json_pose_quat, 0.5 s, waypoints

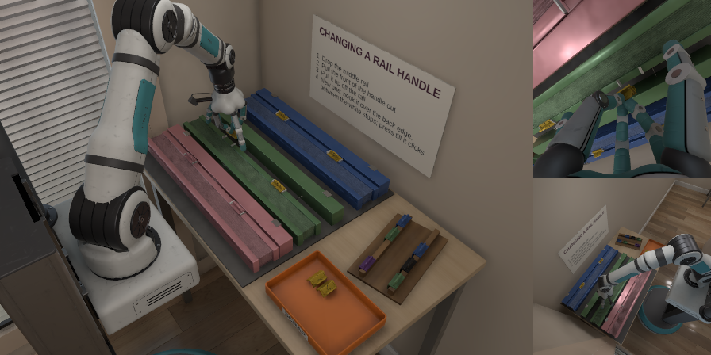R 536 363 62, 9 0 -100, 99 7 9, 0, tips 0 -7 146, 89 -29 145, 7 6 147, -4 6 148, -90 -29 145. Base. Camera -36 -654 942, 41 60 -68, 81 -58 -3
{"arm": {"position": [0.536, 0.363, 0.062], "rotation": [0.030, 0.682, 0.730, 0.031], "gripper": 0.000, "thumb": [0.000, -0.007, 0.146], "index": [0.089, -0.029, 0.145], "middle": [0.007, 0.006, 0.147], "ring": [-0.004, 0.006, 0.148], "little": [-0.090, -0.029, 0.145]}, "base": [0.000, 0.000, 0.000]}

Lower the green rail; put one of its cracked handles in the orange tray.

{"arm": {"position": [0.512, 0.245, 0.072], "rotation": [0.027, 0.569, 0.822, 0.019], "gripper": 0.036, "thumb": [0.001, 0.024, 0.119], "index": [0.090, -0.029, 0.145], "middle": [-0.012, -0.019, 0.121], "ring": [0.014, -0.027, 0.115], "little": [-0.089, -0.029, 0.145]}}
